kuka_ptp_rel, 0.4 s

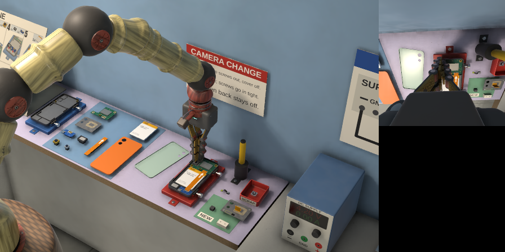R joints 12 32 28 74 0 46 -16, 679 -134 48, -1 0 -100, 9 -100 0, 0. Torso joints 248. Camera -438 -1000 1280, 61 49 -62, 63 -78 0

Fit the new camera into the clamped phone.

PTP_REL {A1 2.62, A2 -3.19, A3 -0.26, A4 1.95, A5 0.00, A6 1.26, A7 9.62}
GRIP(14.0)
